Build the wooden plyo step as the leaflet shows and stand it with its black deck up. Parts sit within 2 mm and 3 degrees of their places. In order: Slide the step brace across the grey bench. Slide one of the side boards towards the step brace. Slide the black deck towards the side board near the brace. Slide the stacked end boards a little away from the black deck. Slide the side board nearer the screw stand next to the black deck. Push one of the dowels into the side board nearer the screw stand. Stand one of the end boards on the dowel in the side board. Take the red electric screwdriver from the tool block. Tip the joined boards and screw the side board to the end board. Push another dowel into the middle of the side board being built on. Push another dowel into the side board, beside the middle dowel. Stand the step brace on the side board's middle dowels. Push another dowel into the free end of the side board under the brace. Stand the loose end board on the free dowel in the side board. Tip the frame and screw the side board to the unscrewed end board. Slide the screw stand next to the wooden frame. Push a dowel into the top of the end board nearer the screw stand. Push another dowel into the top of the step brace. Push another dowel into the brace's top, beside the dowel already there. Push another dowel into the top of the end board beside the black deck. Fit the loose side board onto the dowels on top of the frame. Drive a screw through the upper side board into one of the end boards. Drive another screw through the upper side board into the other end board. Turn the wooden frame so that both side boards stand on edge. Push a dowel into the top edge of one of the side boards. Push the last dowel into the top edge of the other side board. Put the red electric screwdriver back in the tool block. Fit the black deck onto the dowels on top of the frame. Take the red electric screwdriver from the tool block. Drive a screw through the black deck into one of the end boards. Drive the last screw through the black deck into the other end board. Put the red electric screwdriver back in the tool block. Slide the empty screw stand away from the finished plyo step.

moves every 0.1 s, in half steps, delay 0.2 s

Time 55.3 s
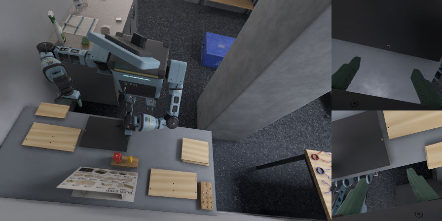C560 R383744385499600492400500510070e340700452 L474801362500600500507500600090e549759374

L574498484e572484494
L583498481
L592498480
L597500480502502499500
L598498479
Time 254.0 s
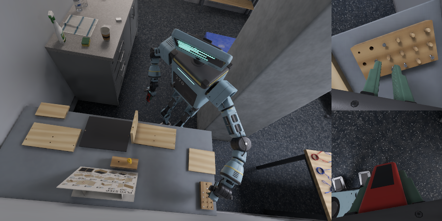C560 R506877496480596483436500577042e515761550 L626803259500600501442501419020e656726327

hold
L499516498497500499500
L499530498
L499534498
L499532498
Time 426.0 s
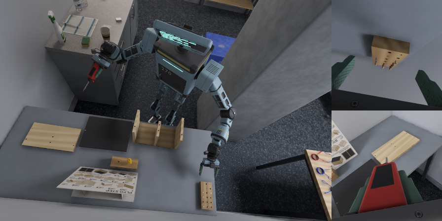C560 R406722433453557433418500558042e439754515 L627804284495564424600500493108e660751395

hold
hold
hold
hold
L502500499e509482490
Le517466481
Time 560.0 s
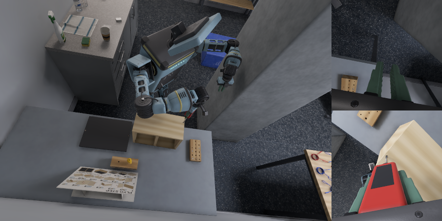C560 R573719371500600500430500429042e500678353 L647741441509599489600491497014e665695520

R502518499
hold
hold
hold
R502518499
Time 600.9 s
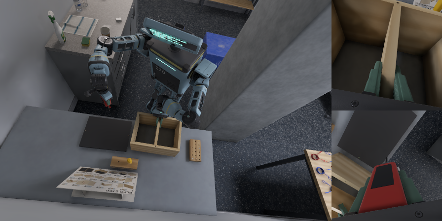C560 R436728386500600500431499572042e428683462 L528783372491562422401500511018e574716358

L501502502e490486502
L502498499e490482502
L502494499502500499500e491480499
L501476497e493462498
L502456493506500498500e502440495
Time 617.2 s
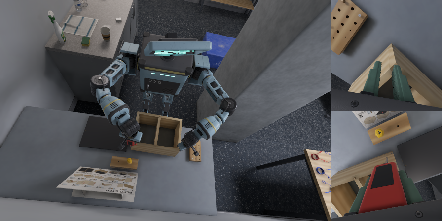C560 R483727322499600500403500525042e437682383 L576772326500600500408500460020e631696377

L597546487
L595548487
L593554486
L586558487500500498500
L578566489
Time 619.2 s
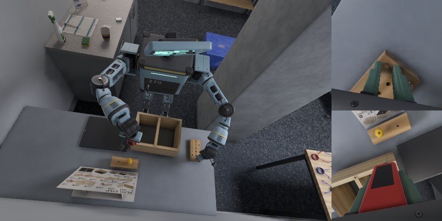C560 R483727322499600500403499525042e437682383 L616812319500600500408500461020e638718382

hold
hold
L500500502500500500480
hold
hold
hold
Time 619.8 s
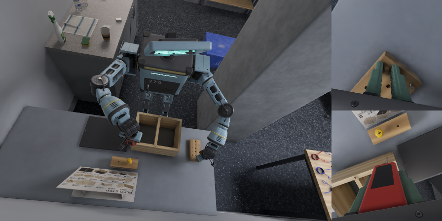C560 R483727322499600500403499525042e437682383 L616813319500600500408500461007e638719382

L500498500
L500484500
L500466500
L499452504
L494444511
L479442534502498500500
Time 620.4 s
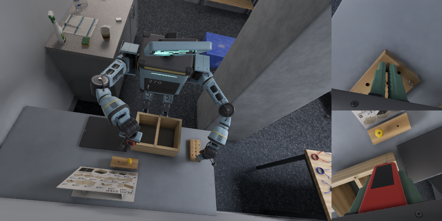C560 R483727322499600500403499525042e437682383 L616808319500600500408500461006e640715383

L461442559
L453446572e539456530
L448448575500500502500e533460529
L446450577
L444450574
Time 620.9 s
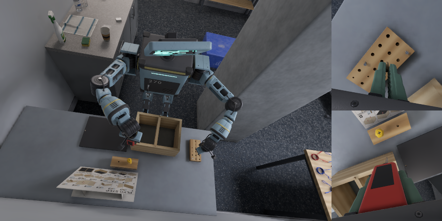C560 R483728322499600500403499525042e437682382 L607792333500600500408500460006e650704390

L442454574
L439452571
L435454568
L433456568e490476490
L430458565502500502500e481476482
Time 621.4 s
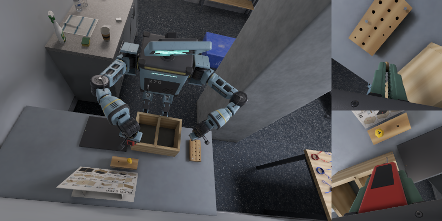C560 R483727322499600500403499525042e437682383 L592779353500600499408500460006e653698394

L428460565e474478476
L426462563
L424462562
L423464560
L419466559e432472455
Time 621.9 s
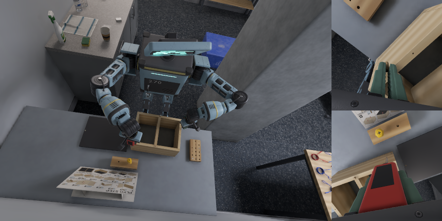C560 R483727322499600500403499525042e437682382 L572767371500600500408500460006e644692386

L415470554e415470454
L412474551e409476455
L407482544e399482457
L403490535e393488462
L407506524e396500469
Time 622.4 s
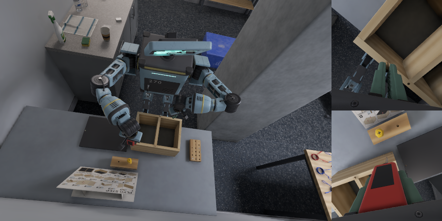C560 R483728322499600500403499525042e437682382 L549759387500600500408500460006e621685374

L417524516
L449538508
L479538502
L496526499
hold
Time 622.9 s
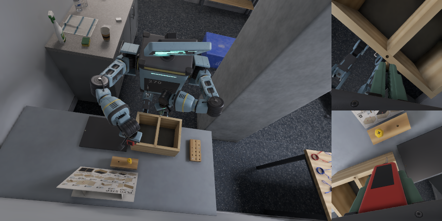C560 R483728322499600500403500525042e437683382 L530763392500600501408500460006e601687368

hold
hold
L504510501
L505520503
L505514503
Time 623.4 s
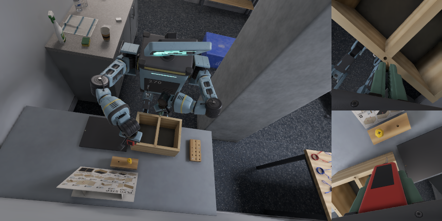C560 R483727322499600500403500525042e437682382 L529766392499600500408500460006e600690368

L502504500
L500500500
hold
hold
L500504500
L500510502
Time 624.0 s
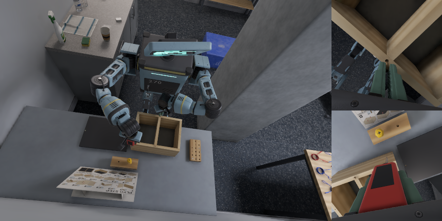C560 R483727322499600500403499525042e437682382 L530769392500600500408500460006e600691368

L500512502
L498512500
L500516500
L500522500
L500524500
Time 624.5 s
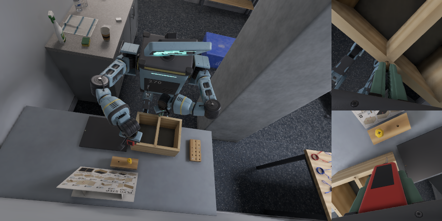C560 R483727322499600500403499525042e437682382 L530772392500600500408500460006e600693367

L500526500
L500520500
hold
hold
hold
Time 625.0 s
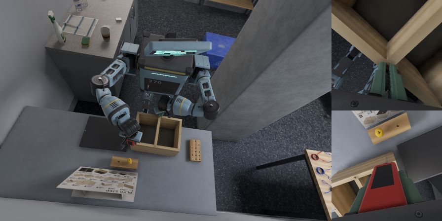C560 R483728322499600500403499525042e437683382 L530775392499600500408500460006e599695367

L500506500500500500514
L500500500
hold
L500496500
L500488502
L500478502e501478504
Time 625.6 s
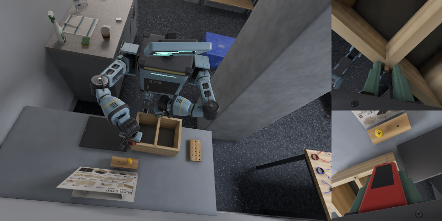C560 R483727322499600500403499525042e437683382 L530775392500600500408500460020e599696367

L502474500
L505474503
L513484507
L519490508
L515500507
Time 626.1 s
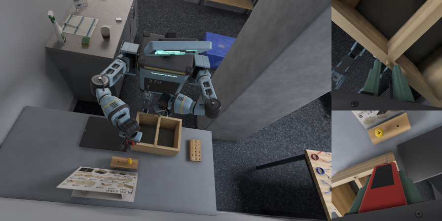C560 R483728322499600500403499525042e437682383 L531769393500600500408500460020e601691368

L505508503
L502516500
L500524500
L500528500
L500528500
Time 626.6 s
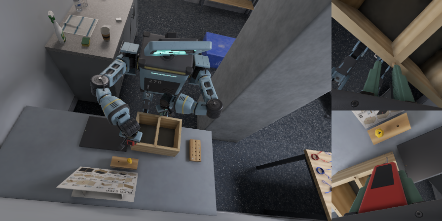C560 R483727322499600500403499525042e437682383 L533772394500600500408500460020e602693368

L502536500
L502540500
L502542500
L502540500
R499500496 L499502496500500500500
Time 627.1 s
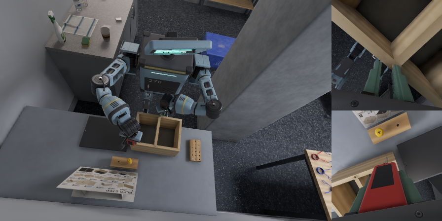C560 R484728323499600500403499525042e437682383 L533773394498600498408497460019e603694368

hold
L498502498
hold
hold
L500500502
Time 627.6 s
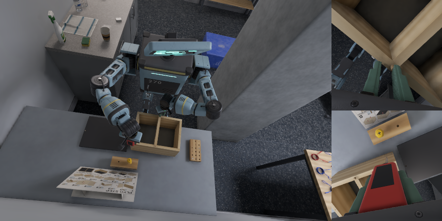C560 R483728322499600500403500525042e437682383 L533773393497600498408497460021e603694368

L502484502502500498500
R500500500 L502466502505500497500
L502460502
L504466503503500496500
L502480502
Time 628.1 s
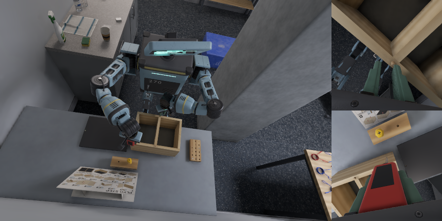C560 R483728322499600500403499525042e437682383 L533768394499600500408499460020e604691368

hold
hold
hold
R491500496500514500500 L502484490500494500500
R482504490500530500500 L504470478502484500500
R473510484500544500500 L507478456504468501500
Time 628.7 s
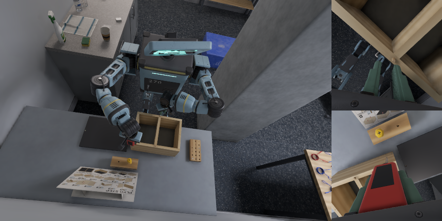C560 R483728322499600500403499525042e437682383 L533765394500600501408501460020e604689369

R469514481500552500500 L511494437504454499500e527496508
R466514479500558500500 L513502427505446497500
R466512479500558500500 L513502425505444497500
R465520481500558502500 L515504426504446499500
R466522479500558502500e498506502 L513502425504446499500
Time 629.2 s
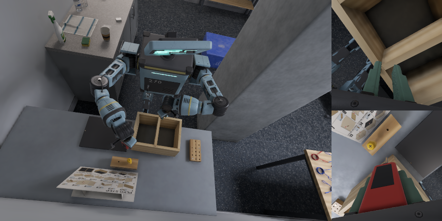C560 R475731317500600500426500567042e436685383 L535761378500600505430504428020e611688370

R465530481500558500500e496510499 L513502425504444499500
R463542480498560500500e495516497 L513502425504444499500
R463554480498558502500 L511502425504446499500
R465562481500558502500 L512502423505444497500
R473576482500548500500 L513502425505444497500
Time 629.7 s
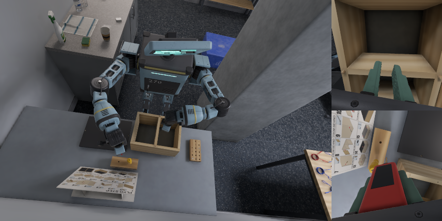C560 R466739312500600500468500595042e435688382 L539761360498600510471509405020e613690371

R480580488500536500500 L511502425502446498500e487502495
R489568494500520500500 L510502429502448498500e482502496
R496550499 L511500435502452498500e479506494
R500524500498502500500 L509498447502462498500
L506504462502472498500
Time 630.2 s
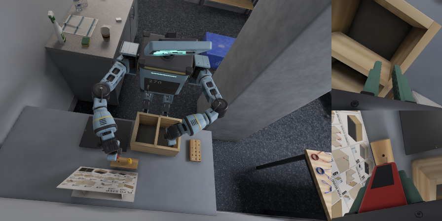C560 R459759308500600501507499600042e436698381 L542762339495599513524514404020e610692369

L502500480500484500500
L501500494
hold
hold
hold
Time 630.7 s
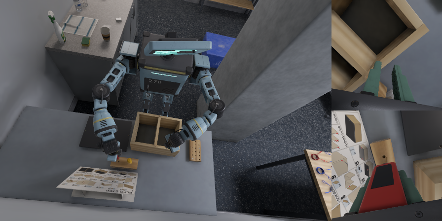C560 R459762308500600500508500600042e435700381 L543762330493599514545515412020e607693369

hold
R502496500
R502494500
hold
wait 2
R501512494
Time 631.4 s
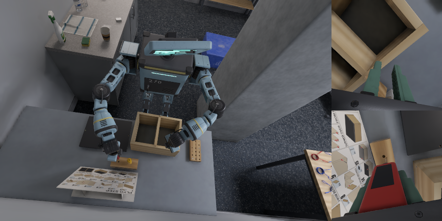C560 R459762308500600500508500600042e436700381 L543762330493599514545515412020e607693369

R500524488
R502528488
R502524490
R501524496
R500522498
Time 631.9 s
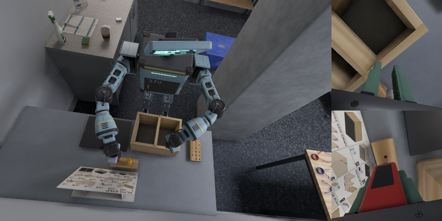C560 R460767306500600500508500600042e439703380 L543762330493599514545515412020e607693369

R500530500
R502540500
R502546500
R500546500
R500538502
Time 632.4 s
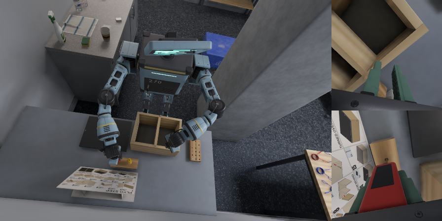C560 R460778305500600500508500600042e442710379 L543762330493599514545515412020e607693369

R500526502
R500512500
R502502500
hold
hold
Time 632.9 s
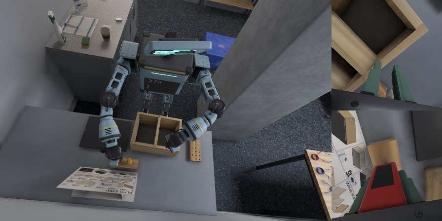C560 R459785305500600500508500600042e443714379 L543762330493599513545515412020e607693369

R500500500500500500528
hold
hold
hold
hold
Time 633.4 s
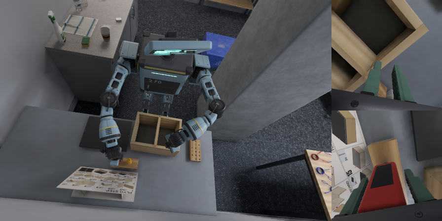C560 R460785305500600500508500600070e444714379 L543762330493599514545515412020e607693369

hold
R500488500e498486498
R500470500
R500448500
R500432500
R498422500
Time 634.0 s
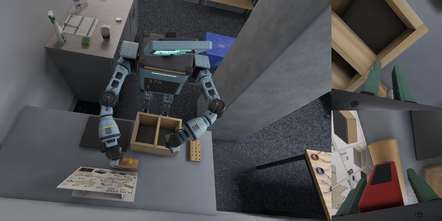C560 R460780305500600500508500600070e442709379 L543762330493599513545515412020e607693369

R500420500
R500432500
R500450498
R500470500
R500486500
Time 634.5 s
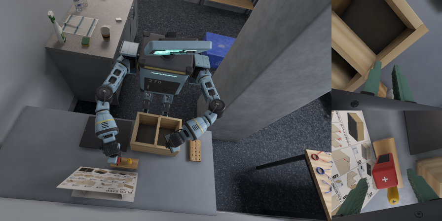C560 R460761305500600500508500600070e439700379 L543762330493599514545515412020e607693369

hold
hold
hold
B500499498
B502495492
B504489482
